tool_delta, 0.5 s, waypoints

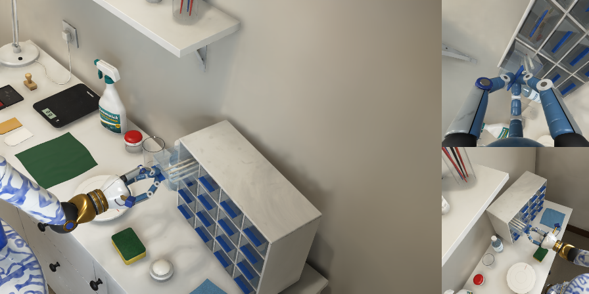R -94 960 879, 79 0 61, 0 100 -1, 4, tips 0 -10 147, 6 7 147, -8 7 145. Camera 1222, 6 69 72, 100 -8 0

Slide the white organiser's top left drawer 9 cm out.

R500500496500500500531t500484499i518508499m481509501
